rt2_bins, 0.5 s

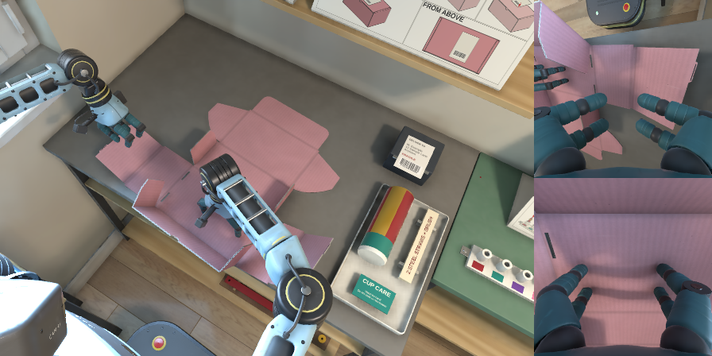R 474 63 16, 0 0 -100, 1 100 0, 90, tips 19 -54 131, 19 52 131, -19 53 131, -19 -54 131. L 474 355 101, -1 -38 -92, 2 92 -38, 32, tips 19 23 109, 19 -25 110, -19 -25 110, -19 24 109. Base. Camera 182 -206 940, 42 23 -88, 56 -83 5

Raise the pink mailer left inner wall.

0 128 128 128 128 128 128 48 128 128 128 128 128 128 128 128 128 128 128 128 129 173 79 123 128 128 177 128 129 128 128 128 128 128 128 128 128 128 128 128 128 128
